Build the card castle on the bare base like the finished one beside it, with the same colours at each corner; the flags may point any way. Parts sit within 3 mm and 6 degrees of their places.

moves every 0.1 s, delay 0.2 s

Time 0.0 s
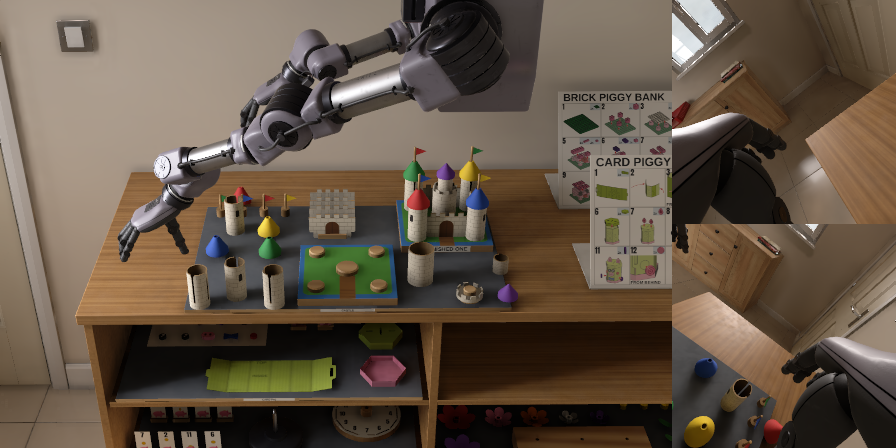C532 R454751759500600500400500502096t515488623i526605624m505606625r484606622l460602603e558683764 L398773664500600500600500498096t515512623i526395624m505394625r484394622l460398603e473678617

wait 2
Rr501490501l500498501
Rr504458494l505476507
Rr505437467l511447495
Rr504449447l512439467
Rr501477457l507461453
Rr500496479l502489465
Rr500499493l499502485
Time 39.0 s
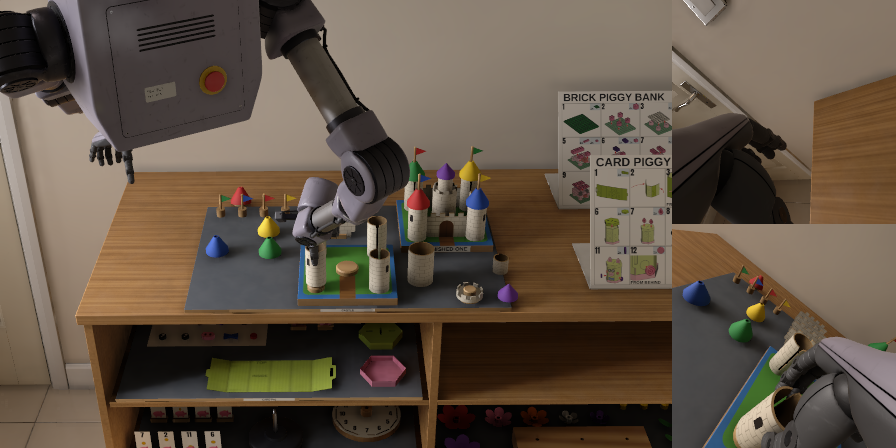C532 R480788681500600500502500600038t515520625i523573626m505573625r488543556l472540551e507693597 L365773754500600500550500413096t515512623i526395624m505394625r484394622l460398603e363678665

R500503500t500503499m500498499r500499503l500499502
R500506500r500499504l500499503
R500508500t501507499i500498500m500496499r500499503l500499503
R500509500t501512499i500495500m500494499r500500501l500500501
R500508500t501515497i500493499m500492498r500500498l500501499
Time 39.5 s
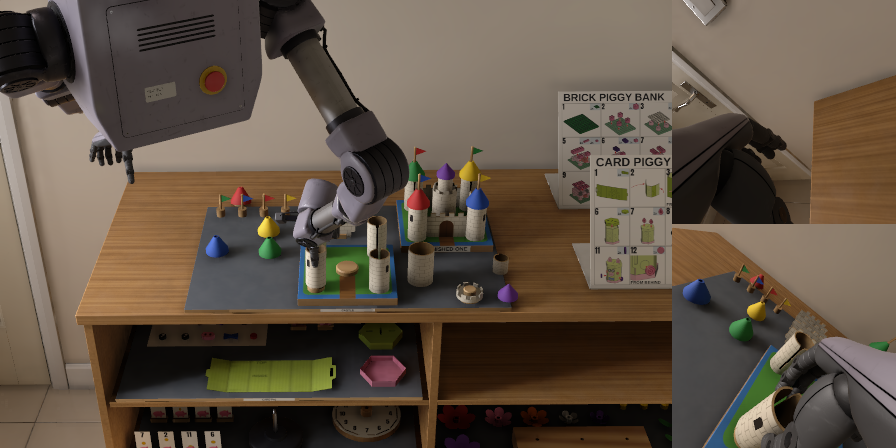C532 R480789681500600500502500600039t515519624i523573625m505573625r488542559l473539553e507694597 L365773754500600500550500413096t515512623i526395624m505394625r484394622l460398603e363678665

R500507500l500501498
Rt501513498r500501497l500501498
Rt501510498i500495499m500494498l500501498
R500501500
Rt501510499i500496500
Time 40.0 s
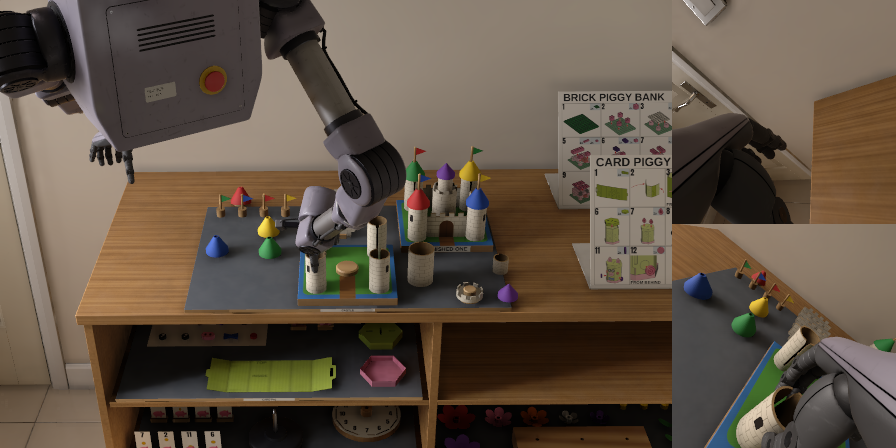C532 R480793681500600500502500600037t515520624i523572625m505572625r488542558l472540553e506696599 L365773754500600500550500413096t515512623i526395624m505394625r484394622l460398603e363678665

Rt500508499i500497500m500496499
R500500500t500503500i500499500m500499500
Rt500500499i500501500m500501500
R500500500t500499500
Ri500501500m500501500
Rt500499500i500501500m500501500
Rt500498500i500503500m500503500
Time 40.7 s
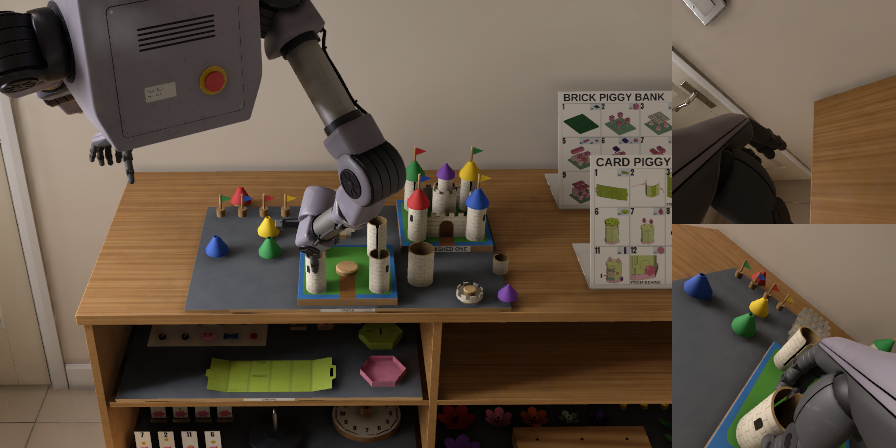C532 R480793681500600500502500600041t514518624i523573625m505574625r488543556l472541551e506696599 L365773754500600500550500413096t515512623i526395624m505394625r484394622l460398603e363678665

Rt501494500i501507500m500507500r500499503l500499503
Rt501495500r500499505l501498505
Rr500499505l501498506
R500498500t500499500r500499505l500498505
R500487500i500501500r500499504
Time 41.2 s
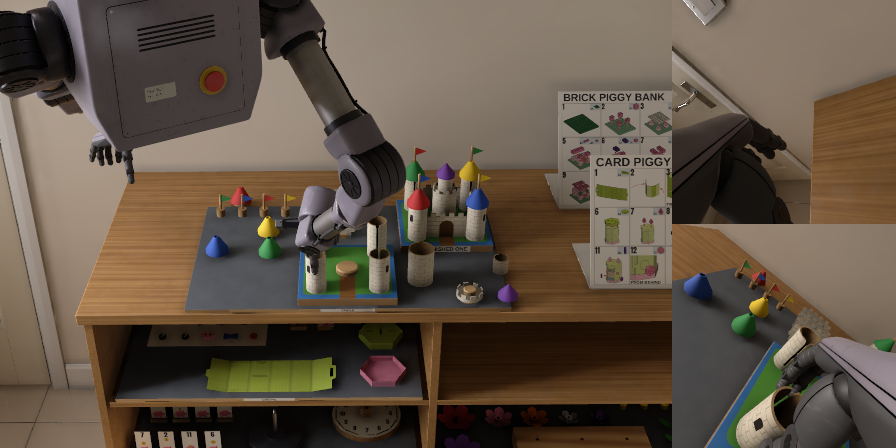C532 R480793681500600500502500600052t515513624i523579625m505580625r488542559l472539554e506696599 L365773754500600500550500413096t515512623i526395624m505394625r484394622l460398603e363678665

R501475503r500499504
R502467515l500500501
R503466530
R504478545
R504493556
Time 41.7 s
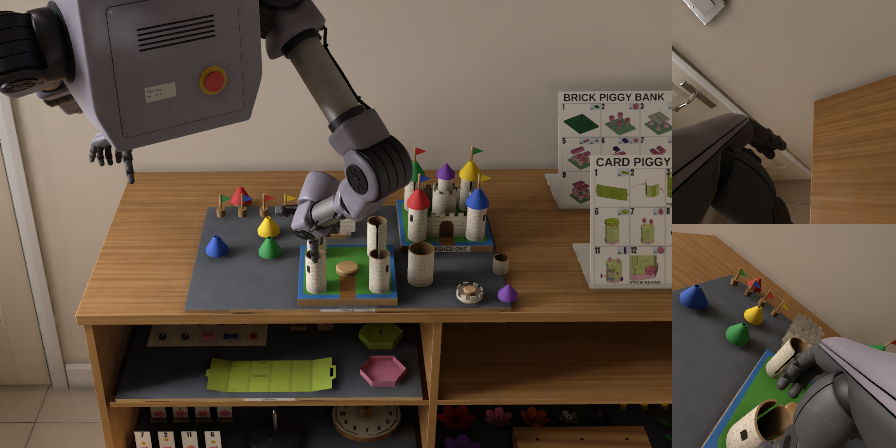C532 R480784684500600500502500600054t515512624i524581625m505581625r489540566l473537559e510692598 L365773754500600500550500413096t515512623i526395624m505394625r484394622l460398603e363678665

R504503562
R505508561
R506510560
R505509560
R505509560
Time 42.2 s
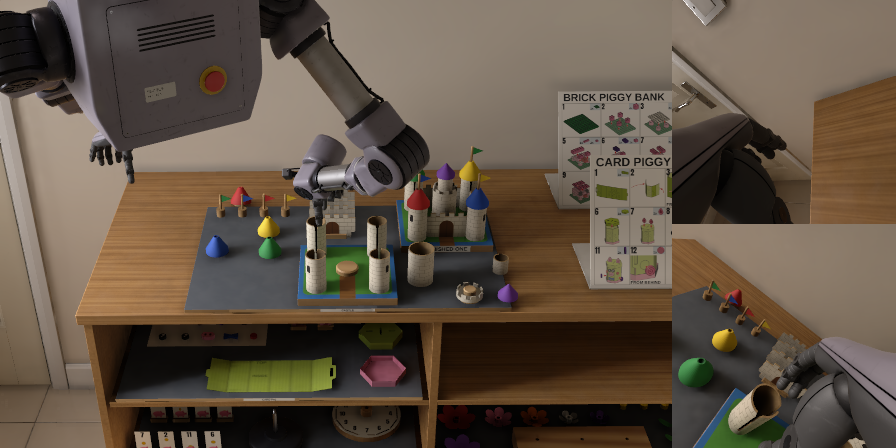C532 R483780713499600500502500600054t515512624i524581625m505581625r489540566l473538559e518700622 L365773754500600500550500413096t515512623i526395624m505394625r484394622l460398603e363678665

R505509560
R505509561
R504509559
R504510557
R504510552
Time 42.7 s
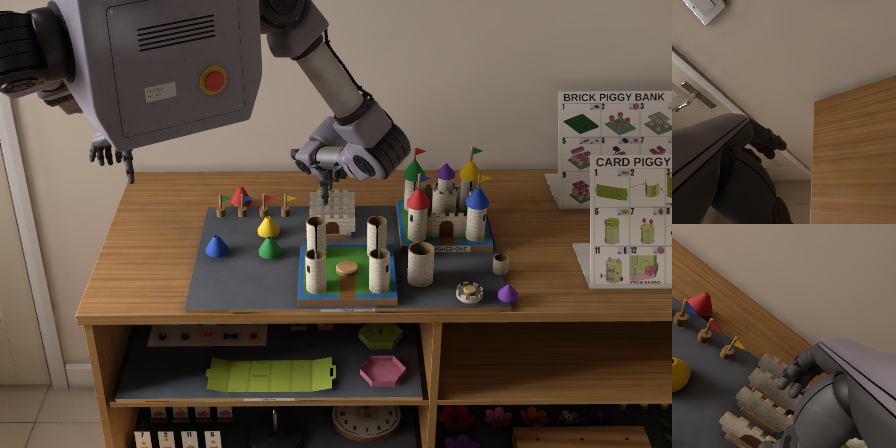C532 R486785746499600499502501600054t515512624i524581625m505581625r489540566l473538559e511709649 L365773754500600500550500413096t515512623i526395624m505394625r484394622l460398603e363678665

R504511542
R503511529
R501507513
R500503503
hold
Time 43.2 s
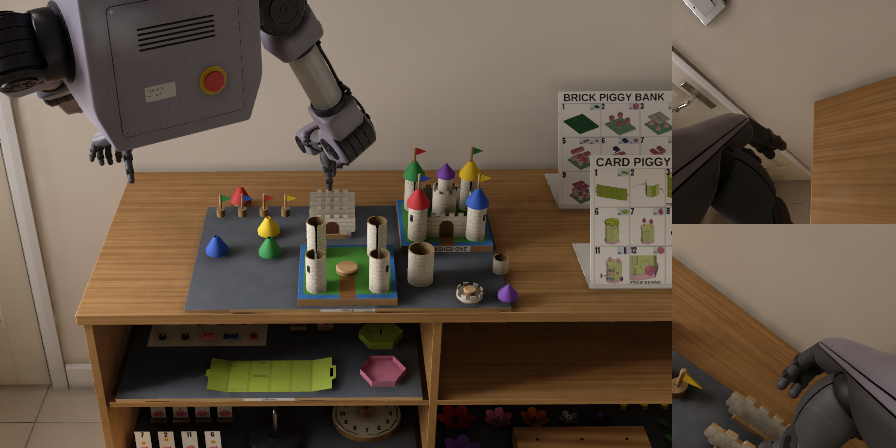C532 R489791771499600499502501600054t515512624i524581625m505581625r489540566l473538559e496712671 L365773754500600500550500413096t515512623i526395624m505394625r484394622l460398603e363678665

hold
hold
hold
R497505502t500504500i500497500m500497500
R494511504t500507500i499493500m500493500
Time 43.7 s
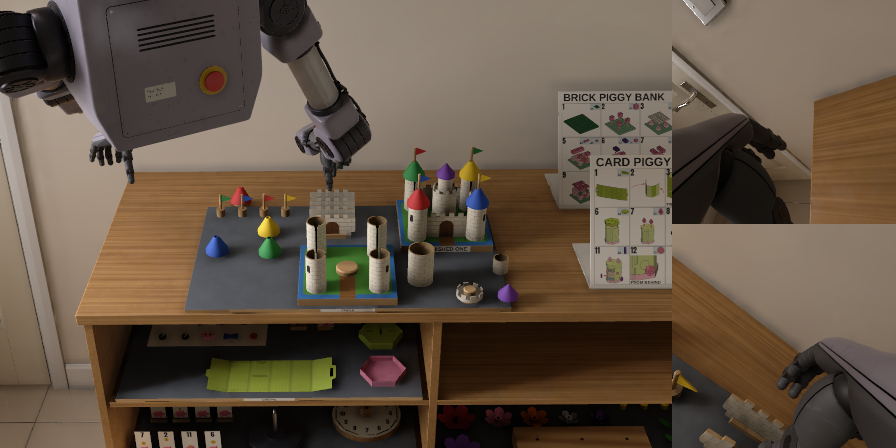C532 R489791772500600500502500600054t515512624i524581625m505581625r489540566l473538559e495712672 L365773754500600500550500413096t515512623i526395624m505394625r484394622l460398603e363678665

R493513505t500510500i499490500m500490500
R495514503t500511500i499489500m500489500
R497514502t500510500i499489500m500489500
R499515501t500510500i499495500m500490500
R500515500t500505500i499494500m500495500
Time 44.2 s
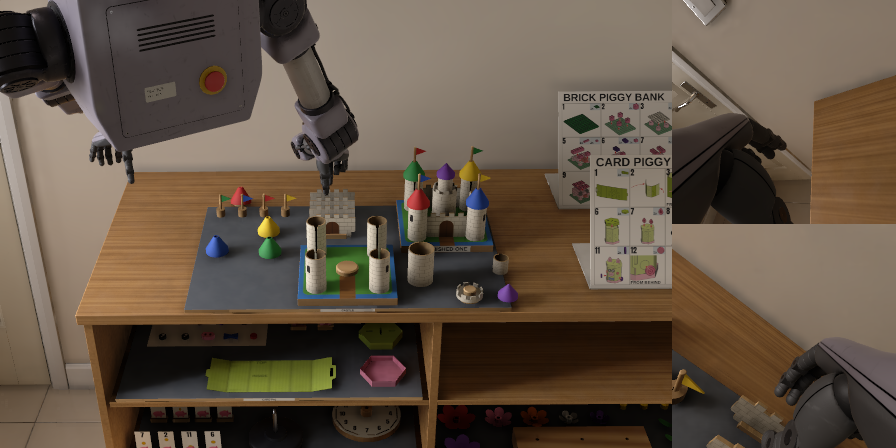C532 R486798773500600500502500600028t515524624i522568626m505568625r489540566l473538559e488713677 L365773754500600500550500413096t515512623i526395624m505394625r484394622l460398603e363678665

R500513500t500504500m500497500
R500508500t500500499i500498500
Rt500506498i500497499m500496499r500500499l500500499
Rt500502500i500499500m500499500r500499500l500500501
Rt500503499i500497499m500499499r500500499l500500499
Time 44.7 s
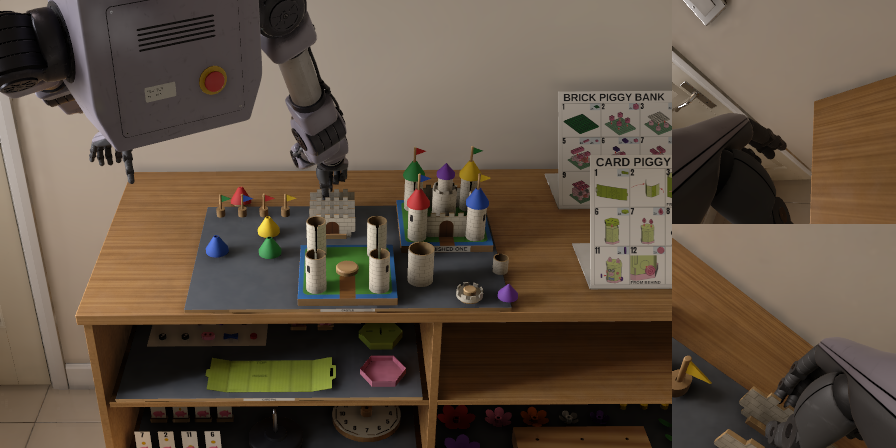C532 R486804774500600500502500600017t515530624i522563626m505562625r489540566l473538559e483713681 L365773754500600500550500413096t515512623i526395624m505394625r484394622l460398603e363678665

Rt500497501i500499500m500500501r500500501l500500501
Rt500501501i500496500m500496501
hold
Rt500504500i500496500m500494500
Rt500505500i500495500m500494500
Rt500505500i500495500m500494500
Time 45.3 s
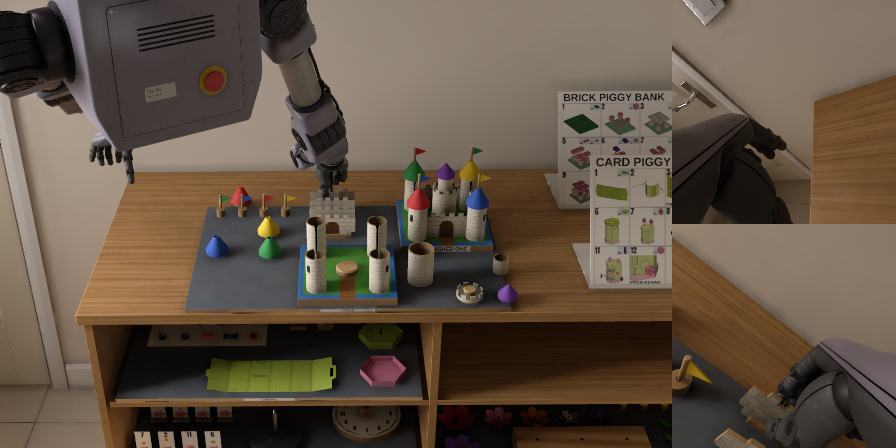C532 R486804773500600500502500600008t515534624i521557625m505556626r489540566l473538560e483713681 L365773754500600500550500413096t515512623i526395624m505394625r484394622l460398603e363678665

Rt500504500i500495500
Rt500502499i500499499m500498498
R500500500t501507497i500498498m500496497r500500498l500500498
Rt501513495i500496498m500493496r500500497
R500498500t501514495i500495498l500500497
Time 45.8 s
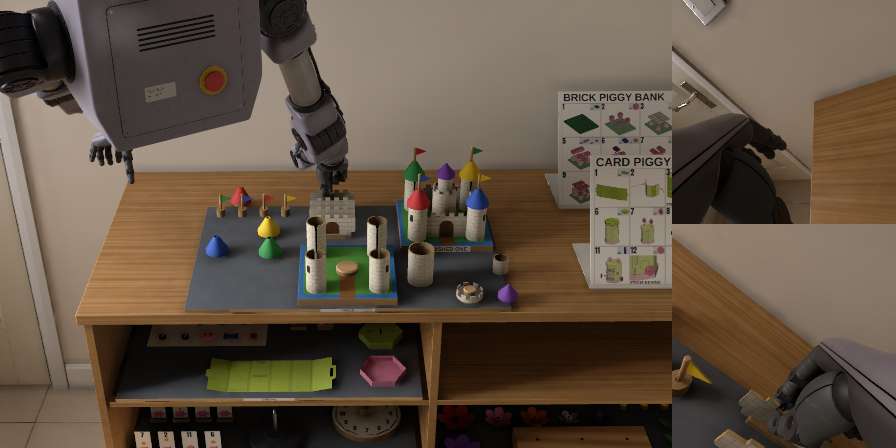C532 R486804774500600500502500600001t515537625i521553625m505552626r489540566l473538560e483713681 L365773754500600500550500413096t515512623i526395624m505394625r484394622l460398603e363678665

R500487500i500494498r500500497
R501475498m500492496r500500497l500500498
R503464490t502512496l500500498
R504457478r500500497l500500498
R506462463
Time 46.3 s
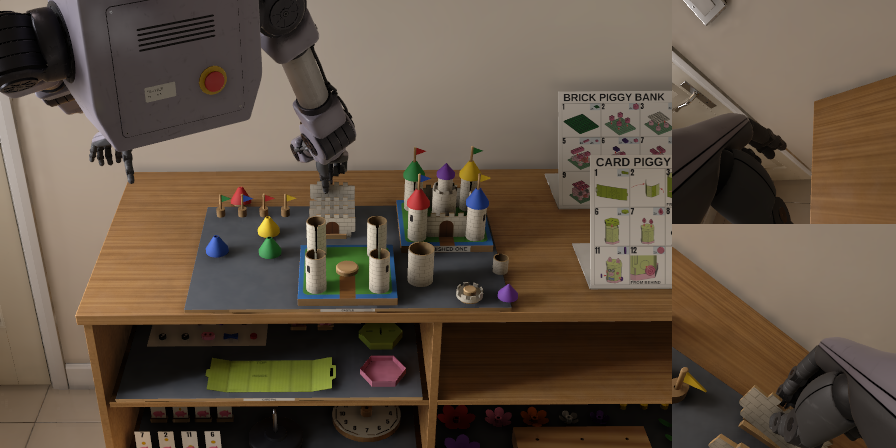C532 R487796773500600500502500600000t515539624i521553625m505551625r489540562l473538556e488713677 L364773754500600500550500413096t515512623i526395624m505394625r484394622l460398603e363678665

R507469451m500494497r500501497l500501498
R508476444
R508480442
R509482441r500501498l500501498
R509483442
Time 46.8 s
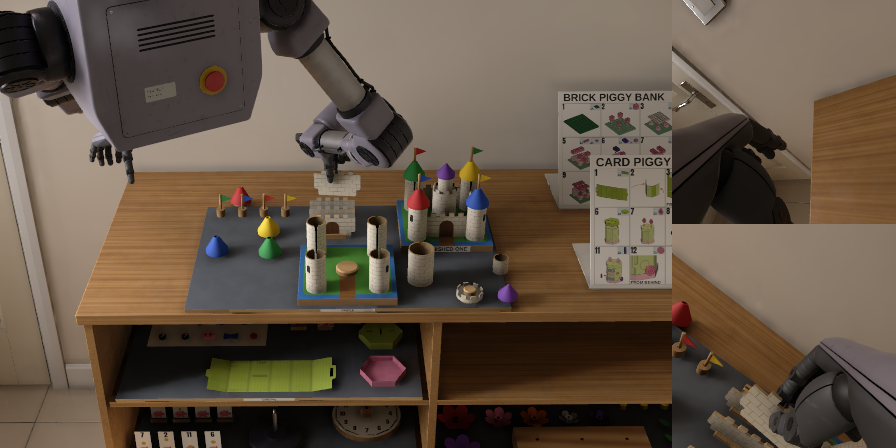C532 R490777746500600500502500600000t515539624i521553625m505551625r488541558l473539553e519703650 L365773754500600500550500413096t515512623i526395624m505394625r484394622l460398603e363678665

R509488444
R508495447
R506506460t501512496r500501499l500501499
R503513477
R501511490
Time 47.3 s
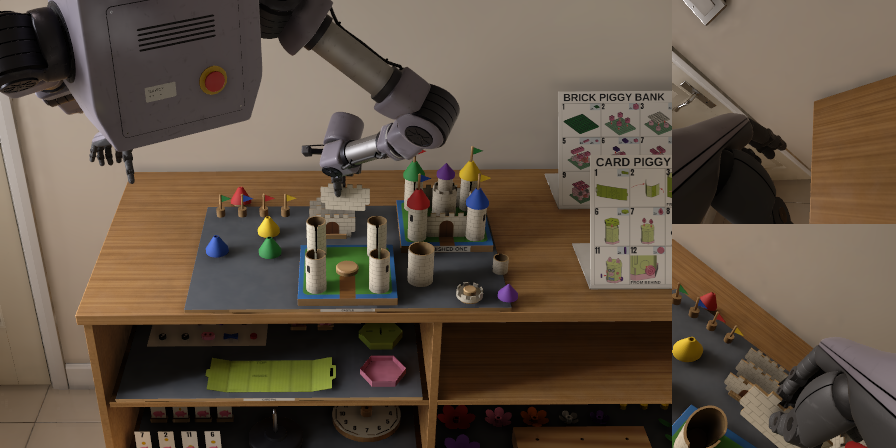C532 R494772720500600500502500600000t515539624i521553625m505551625r488542556l472539552e533687636 L365773754500600500550500413096t515512623i526395624m505394625r484394622l460398603e363678665

R501504496
hold
hold
R500502501499498500500
R501503501498496500500
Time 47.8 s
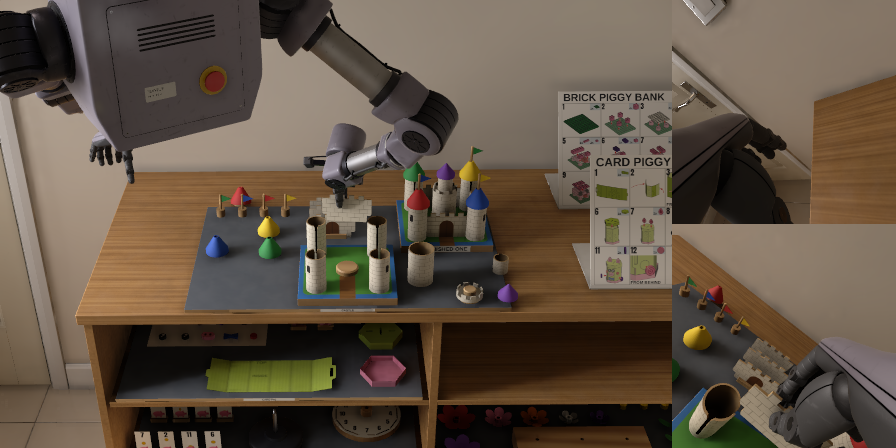C532 R494775716500600500502500600000t515539624i521553625m505551625r488543555l472540551e532688630 L365773754500600500550500413096t515512623i526395624m505394625r484394622l460398603e363678665

R501503501497495500500
R501504501497494500500
R500509501497495500500
R500514500498496499500
R499518500
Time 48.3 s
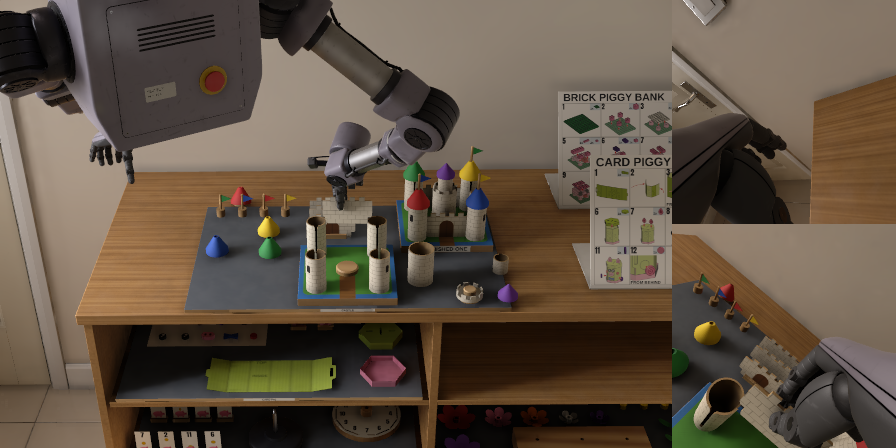C532 R495778716500600495493505600000t515539624i521553625m505551625r488543555l472540551e532688633 L365773754500600500550500413096t515512623i526395624m505394625r484394622l460398603e363678665

R500520500
R500521500
R500521499
R501521499
R501520500
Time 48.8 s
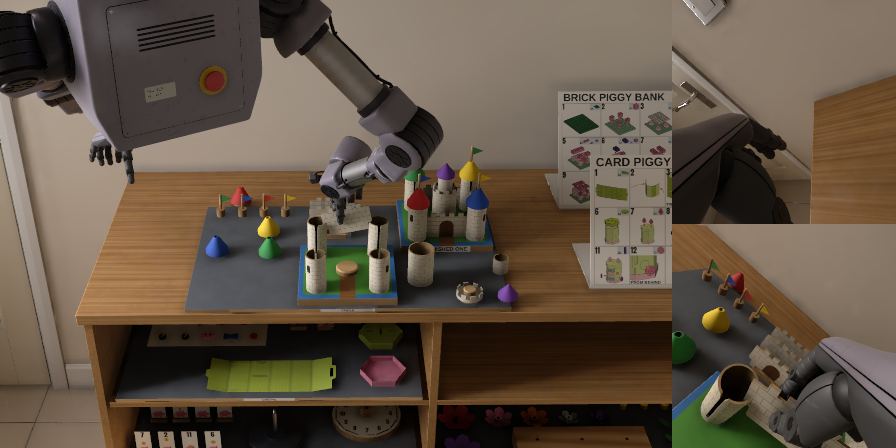C532 R494788716501600494491506599000t515539624i521553625m505551625r488543555l472540551e525695631 L364773754500600500550500413096t515512623i526395624m505394625r484394622l460398603e363678665

R499517501
R500515500
R500512500
R500509500
hold
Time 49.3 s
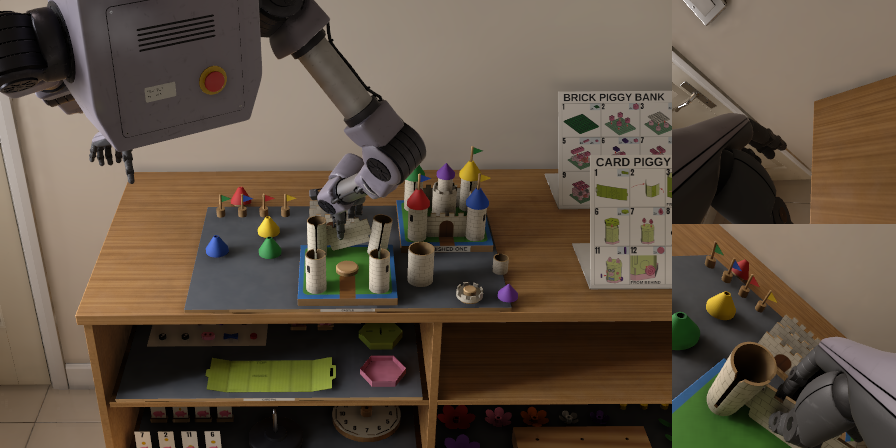C532 R494798716501600494491506599000t515539624i521553625m505550625r488543555l472540551e517703630 L365773754500600500550500413096t515512623i526395624m505394625r484394622l460398603e363678665

R500502500
hold
R500500500
Rt500509497i500495498m500496498
R500499500t500503499i500498499m500499499
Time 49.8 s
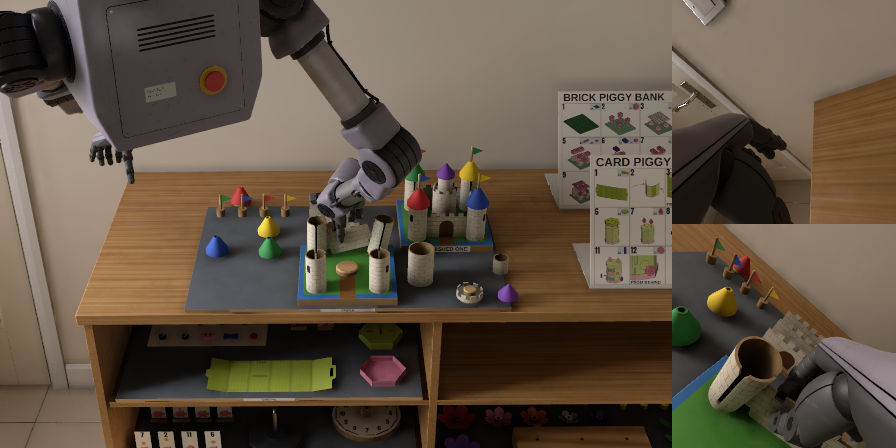C532 R494799716501600495491506599000t515539624i521553625m505551625r488543555l472540551e516704630 L365773754500600500550500413096t515512623i526395624m505394625r484394622l460398603e363678665

Rt500499500i500501500m500501500
hold
Rt500499500i500501500m500501500
Ri500501500m500501500
Rt500497500i500503500m500503500
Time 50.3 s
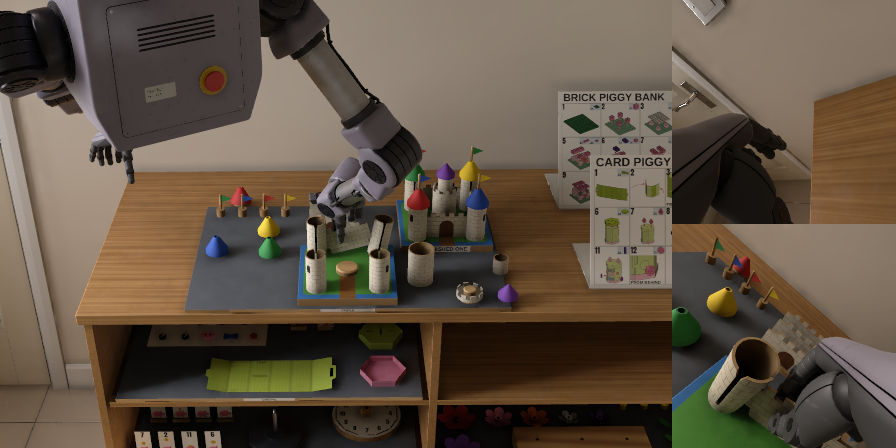C532 R494799716501600494491506599001t515537624i521554625m505552625r488543555l472540551e516704630 L365773754500600500550500413096t515512623i526395624m505394625r484394622l460398603e363678665

Rt500495500i500505500m500507500r500499503l500499502
Ri500505500m500508500r500497506l500499504
Rt500498500r500497507l500499504
Ri500502500r500498506l500499505
R499498500500500497500t500499500i500503500m500503500r500500505l500499504
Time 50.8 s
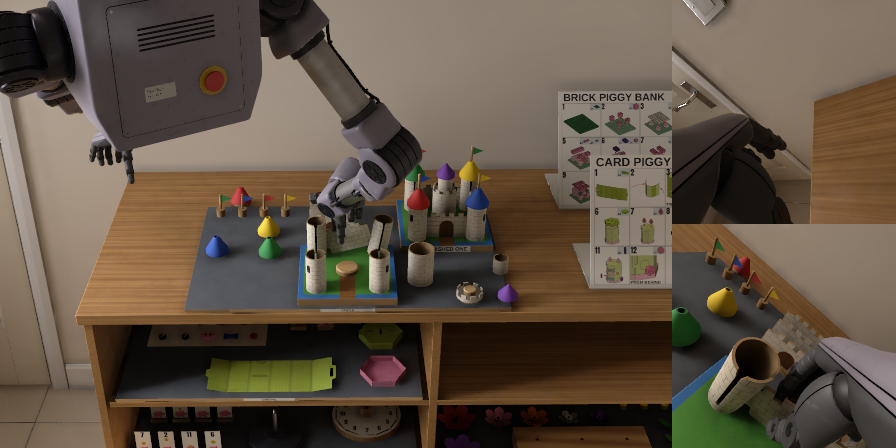C532 R494799716501600495491506599012t515532624i522560625m505559625r489541559l473539554e516704630 L365773754500600500550500413096t515512623i526395624m505394625r484394622l460398603e363678665

R498497500501501493500m500502500l500499504
R496496500502501490500
R495496499502501489500r500500501
R496496499502501489500
R496497499501501489500
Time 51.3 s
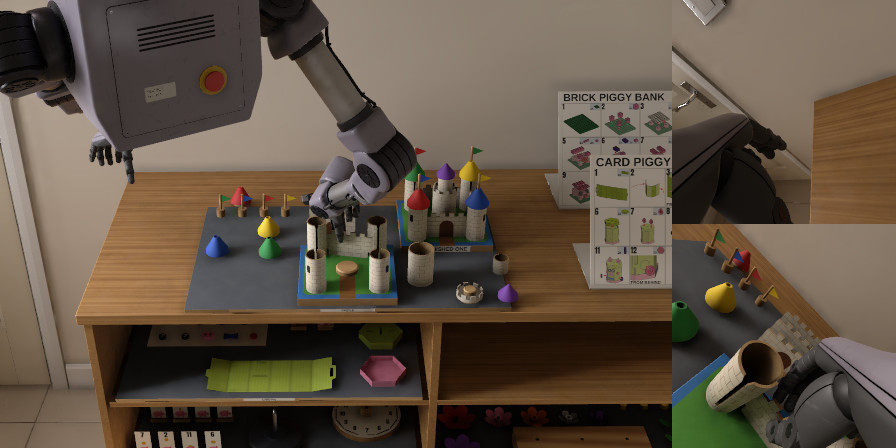C532 R494797716512599496493505600016t515531624i522563625m505563625r489540565l473538559e513705629 L365773754500600500550500413096t515512623i526395624m505394625r484394622l460398603e363678665

R496498499501501490500
R497498500501501492500
R498499500
hold
hold
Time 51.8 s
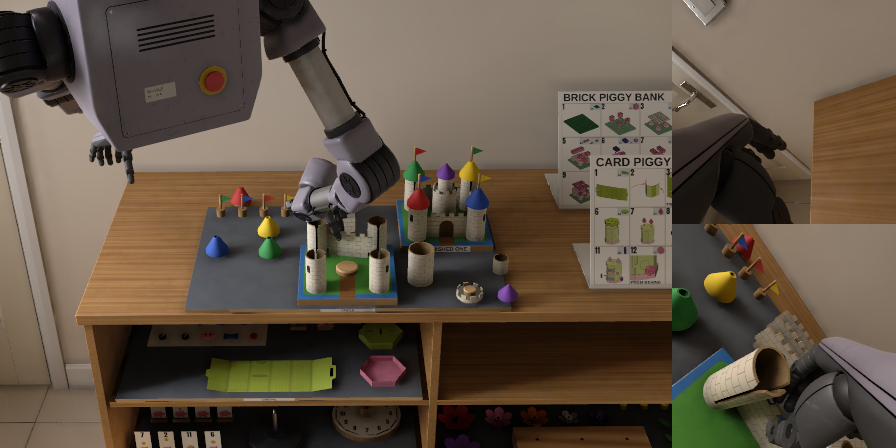C532 R493796716529596498495504600016t515531624i522563625m505563625r489540566l473538559e506709626 L364773754500600500550500413096t515512623i526395624m505394625r484394622l460398603e363678665

hold
hold
hold
R502500499501502503500
R503501499501504507500
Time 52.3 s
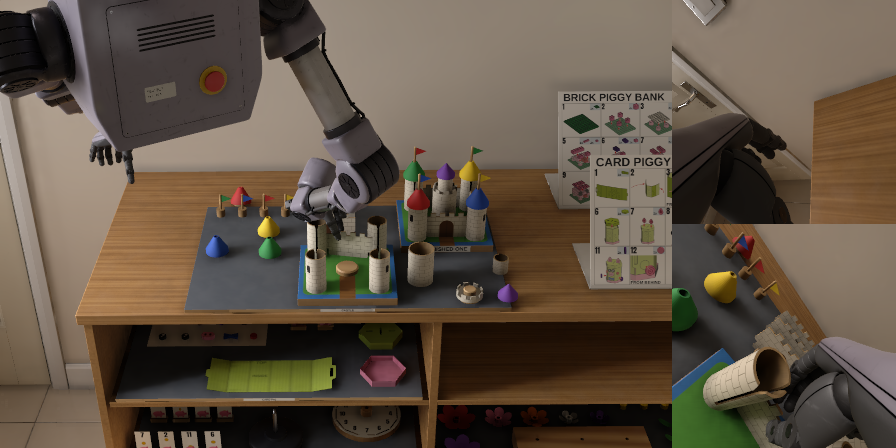C532 R492796716529596498495504600016t515531624i522563625m505563625r489540566l473538559e505709626 L365773754500600500550500413096t515512623i526395624m505394625r484394622l460398603e363678665

R504502499501504510500
R504502499501505511500
R504502498501505511500
R504502498502505511500
R503502499502505510500
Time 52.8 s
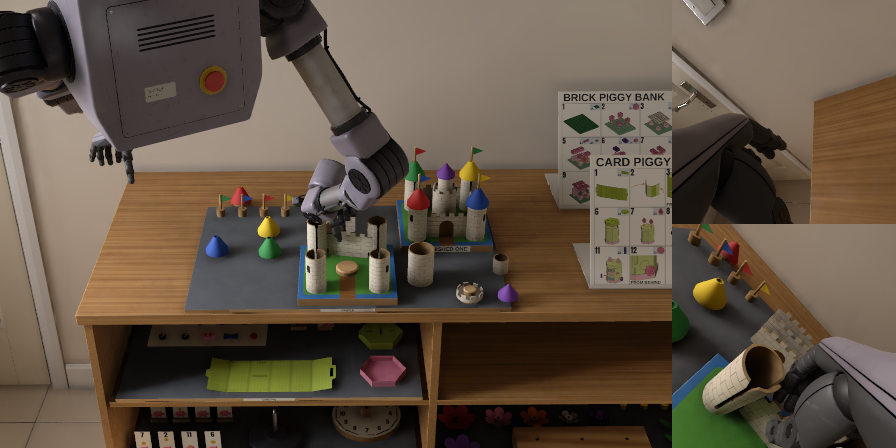C532 R494797715514599498502502600016t515531624i522563625m505563625r489540566l473538559e510707626 L365773754500600500550500413096t515512623i526395624m505394625r484394622l460398603e363678665

R503502498501504508500
R501501499501502505500
hold
hold
hold
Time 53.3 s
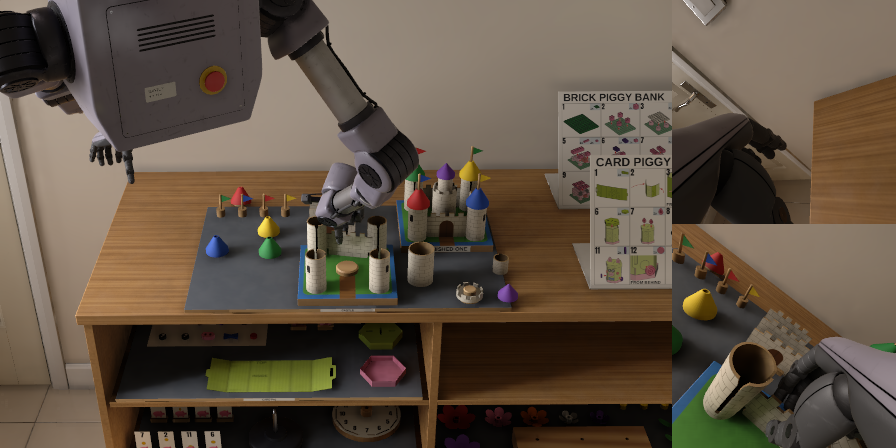C532 R494798714500600500509500600016t515531624i522563625m505563625r489540566l473538559e514704626 L365773754500600500550500413096t515512623i526395624m505394625r484394622l460398603e363678665

Rt500501500m500499500
Rt500504500i500496500m500495500
hold
Rt500504500i500496500m500495500
Rt500504500i500496500m500495500
Ri500496500m500495500
Rt500504500i500496500m500495500
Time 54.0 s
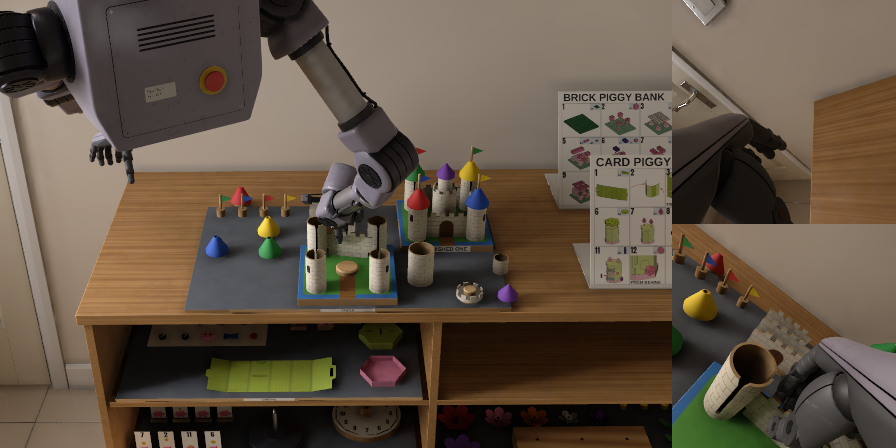C532 R494798714500600500509500600008t515535624i522559625m505558625r489540566l473538559e514704626 L365773754500600500550500413096t515512623i526395624m505394625r484394622l460398603e363678665

Rt500504500i500496500m500496500
Rt500502500i500495500
Ri500499499
Rt501508497i500498498m500496497r500500499l500500499
Rt501514495i500496498m500494497r500500497l500500497
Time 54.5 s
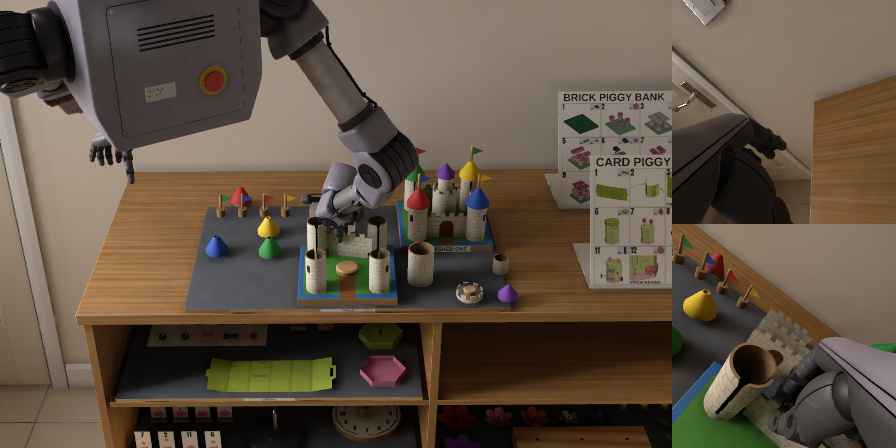C532 R494798715500600500509500600000t515538625i521554626m505552626r489540566l473538559e514704626 L365773754500600500550500413096t515512623i526395624m505394625r484394622l460398603e363678665

Rt501515494i500494498m500494496
Rt501513495i499493498r500500497
R501498502498500500500m500493496r500500497l500500498
R501496503497500500500m500493497l500500498
R500490503498500500500r500500497l500500498
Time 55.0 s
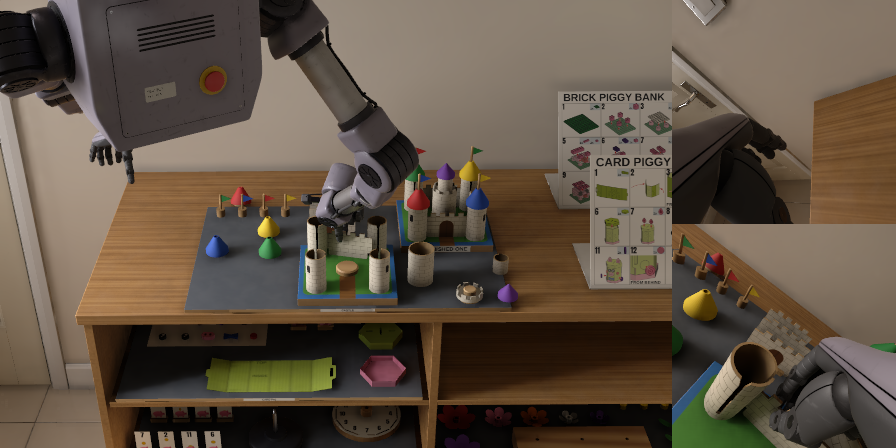C532 R494798714500600500509500600000t515540624i521554625m505552625r489540563l473538557e514704626 L365773754500600500550500413096t515512623i526395624m505394625r484394622l460398603e363678665

R499485500499500500500r500501497l500501498
R500481499
R500479500r500501498l500501498
R500478500
R500478500r500501498l500501498
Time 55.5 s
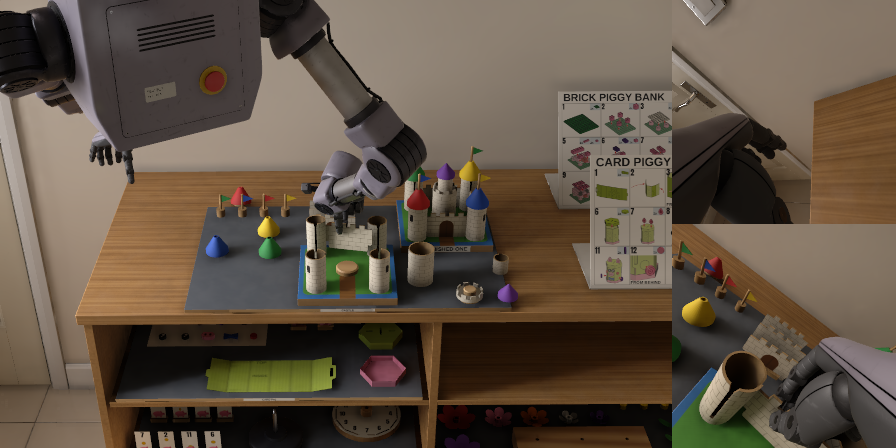C532 R494790715500600497509503600000t515540624i521554625m505552625r488541558l473539553e520699627 L365773754500600500550500413096t515512623i526395624m505394625r484394622l460398603e363678665

R501479500
R500479501500499500500
R499483501500497500500
R499485501500494500500
R499489503500491500500
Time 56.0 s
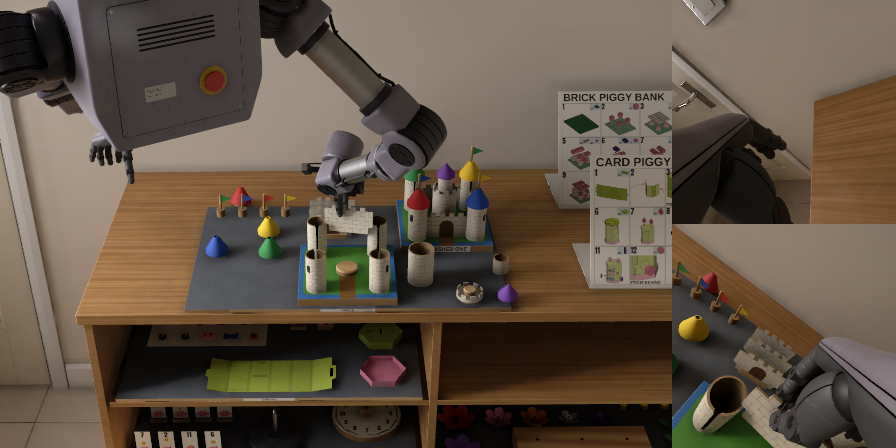C532 R494780715500600497508503600000t515540624i521554625m505552625r488542556l472540551e527693629 L365773754500600500550500413096t515512623i526395624m505394625r484394622l460398603e363678665

R499494503500489500500
R498497503500490501500
R498499502500493500500
R499500501500496500500
R499500500
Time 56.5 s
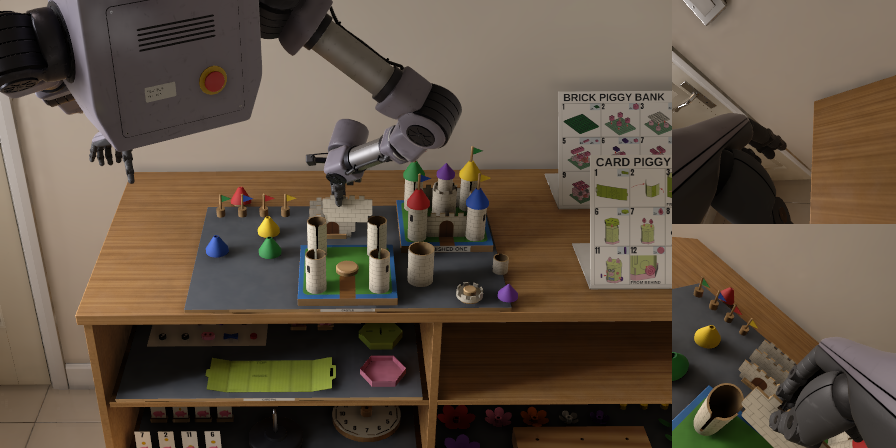C532 R494775716500600497492503600000t515540624i521554625m505552625r488542556l472540551e534685634 L364773754500600500550500413096t515512623i526395624m505394625r484394622l460398603e363678665

hold
hold
R500500500503499500500
R501501499506498501500
R501502497507498501500
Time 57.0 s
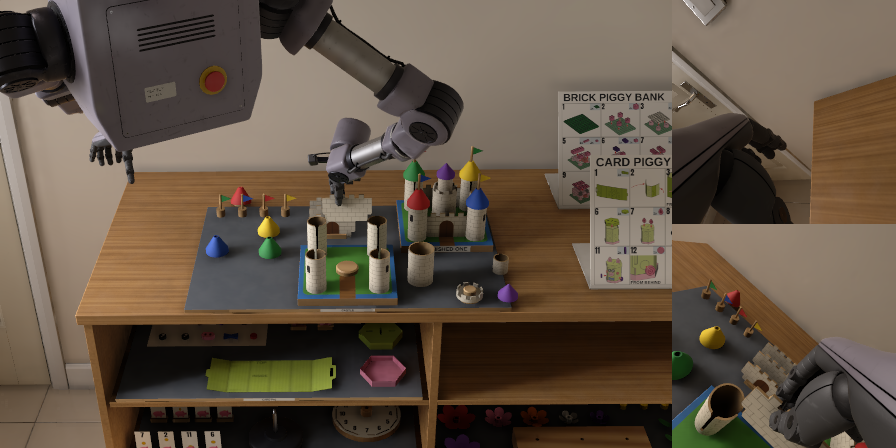C532 R493775717500600497489503599000t515540624i521554625m505552625r488542556l472540551e535685634 L365773754500600500550500413096t515512623i526395624m505394625r484394622l460398603e363678665

R501504497506498501500
R500508498
R500509499
R500506500
hold
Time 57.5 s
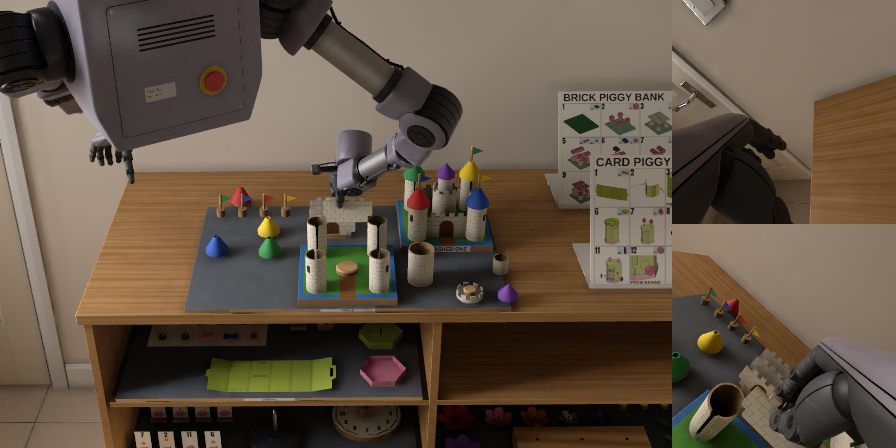C532 R494776716499600507485493599000t515540624i521554625m505552625r488542556l472540551e533686630 L365773754500600500550500413096t515512623i526395624m505394625r484394622l460398603e363678665

hold
hold
R499503500
R499507500
R499510500
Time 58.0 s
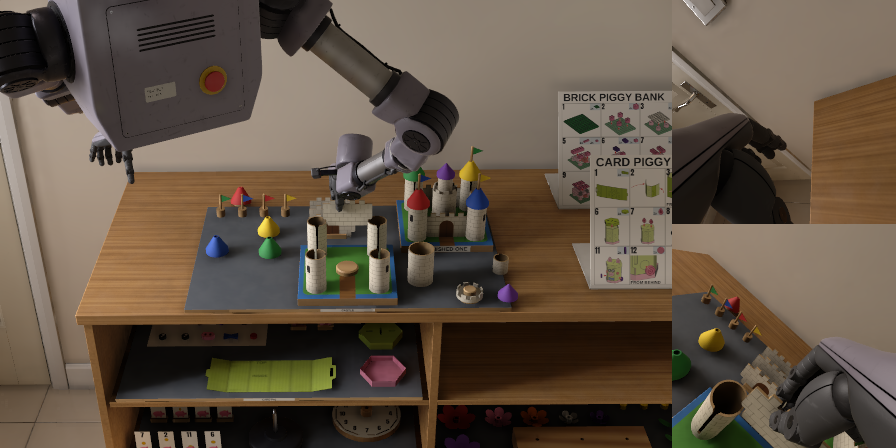C532 R494778716499600507485493599000t515540624i521554625m505552625r488542556l472540551e532687630 L365773754500600500550500413096t515512623i526395624m505394625r484394622l460398603e363678665

R500511500
R500513500
R500516499
R500518500500499500500
R500518500
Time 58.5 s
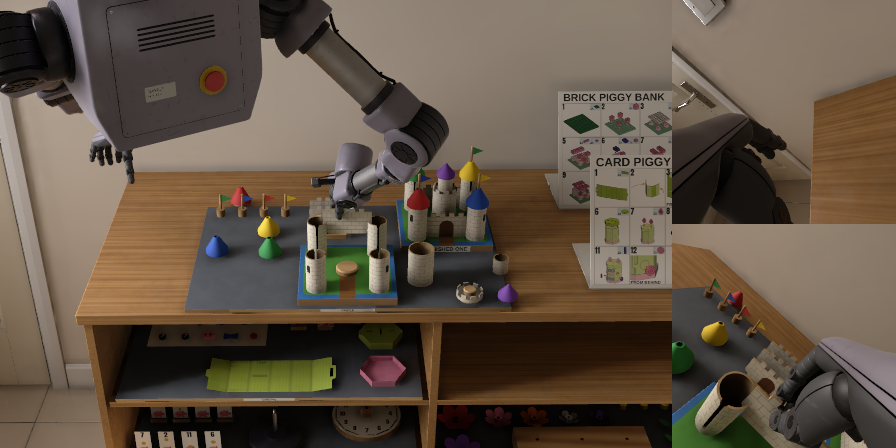C532 R493784716499600507485493599000t515540624i521554625m505552625r488542556l472540551e527692628 L365773754500600500550500413096t515512623i526395624m505394625r484394622l460398603e363678665

R500517500
R500516500500499500500
R500514500i499492497r500501500
R500512500
R500510500
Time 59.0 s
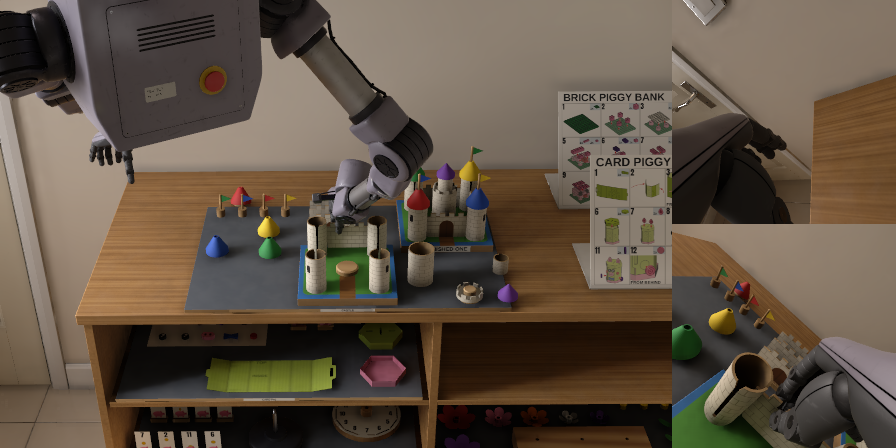C532 R493794716499600507484493598000t515540624i521554625m505551625r488542556l472540551e520699628 L365773754500600500550500413096t515512623i526395624m505394625r484394622l460398603e363678665

R500509500
hold
hold
hold
hold
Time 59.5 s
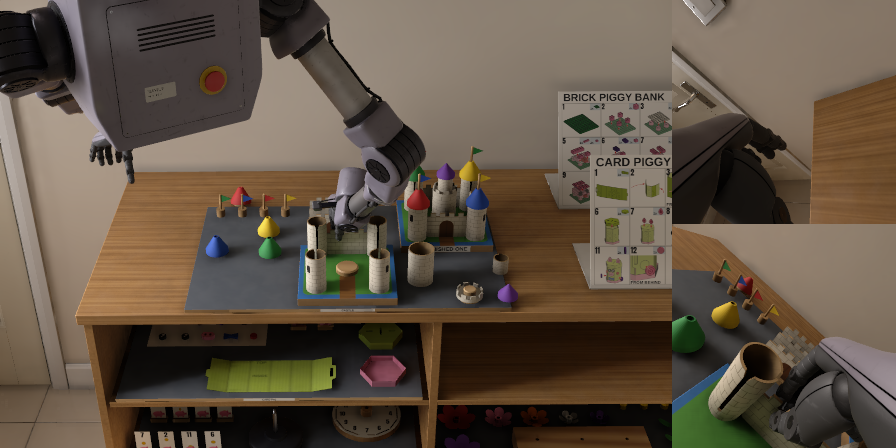C532 R493798716499600507484493598000t515540624i521554625m505551625r488543556l472540551e517702628 L365773754500600500550500413096t515512623i526395624m505394625r484394622l460398603e363678665

Rt501506498i500496499m500497499
R501500500t499500500i500499500m500499500
Rt500499500i500501500m500501500
R500500500
Rt500500499i500501500m500501500
Rt500499500i500502500m500502500
Rt500495500i501505500m500506500
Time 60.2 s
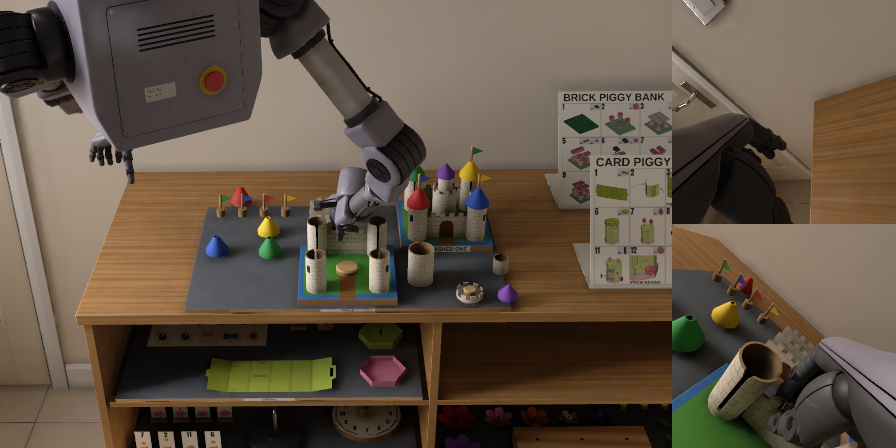C532 R494798716499600507484493598001t515538624i521555625m505552625r488543556l472540551e517702628 L365773754500600500550500413096t515512623i526395624m505394625r484394622l460398603e363678665

Rt500494500m500508500r500498504l500499504
Rt500496500r500497506l501498505
Rt500499500i500502500r500497507l501498506
R500498500r500499506l500499504
R500489500l500500503
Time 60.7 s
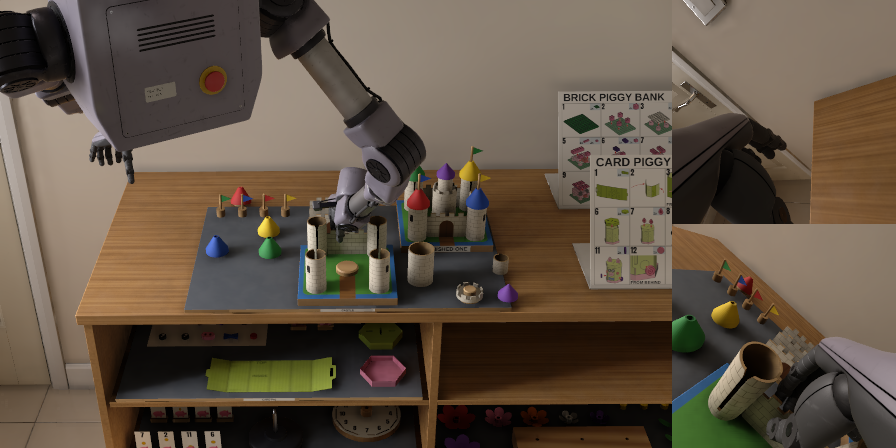C532 R493798716499600507484493598012t515532624i522560625m505560625r488541559l473539554e517702628 L365773754500600500550500413096t515512623i526395624m505394625r484394622l460398603e363678665

R500479503
R499474514500502500500r500500501
R497476528499504500500
R494486542498505500500
R493497551498505500500
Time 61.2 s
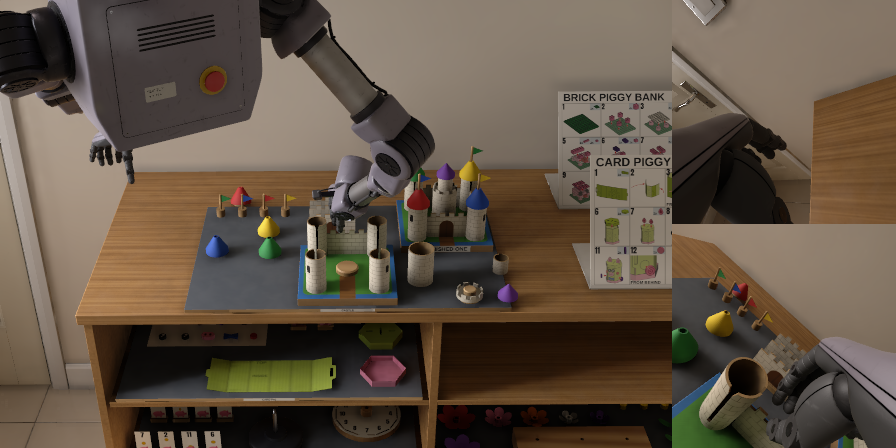C532 R494790718499600507485493599013t515533624i522561625m505561626r489540565l473538559e522698629 L365773754500600500550500413096t515512623i526395624m505394625r484394622l460398603e363678665

R492504553498506499500
R493507552498506499500
R493508549498505500500
R494508545498505500500
R496506537498505499500
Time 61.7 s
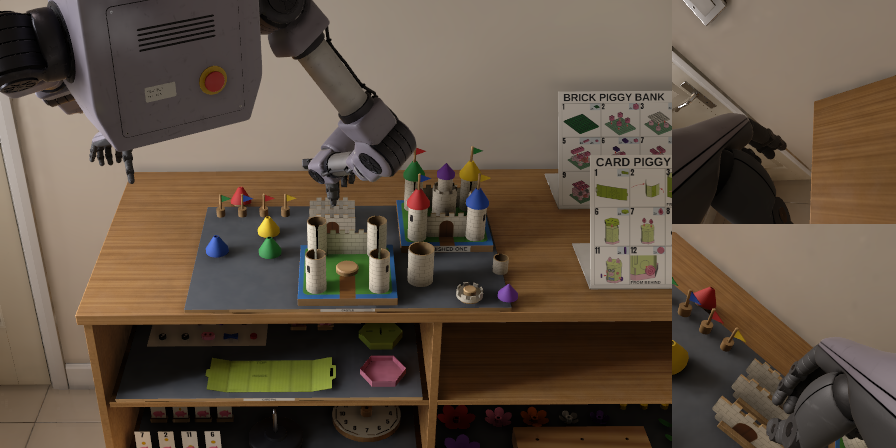C532 R490789744500600503495497600013t515533624i522561625m505561626r489540566l473538559e513707647 L365773754500600500550500413096t515512623i526395624m505394625r484394622l460398603e363678665

R497504526499503499500
R499502513
hold
hold
hold
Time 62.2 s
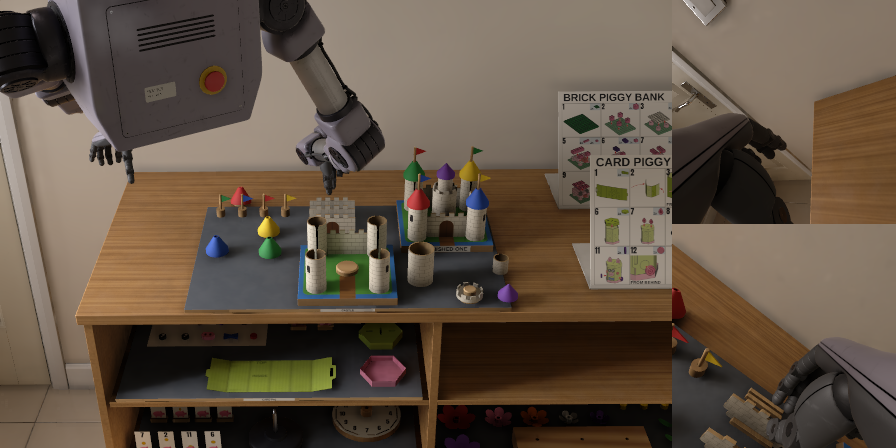C532 R488791761500600500501500600013t515533624i522561625m505561626r489540566l473538559e501712663 L364773754500600500550500413096t515512623i526395624m505394625r484394622l460398603e363678665

R496508503500501500500
R493516504
R493520504
R497523503
R499520502
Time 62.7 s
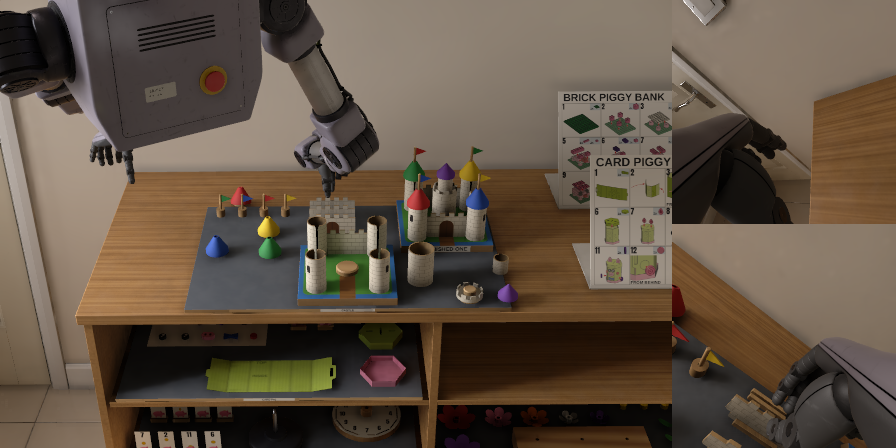C532 R487795762500600500502500600013t515533624i522561625m505561626r489540566l473538559e497714664 L365773754500600500550500413096t515512623i526395624m505394625r484394622l460398603e363678665

R499515500
R500508499
hold
hold
R500500501
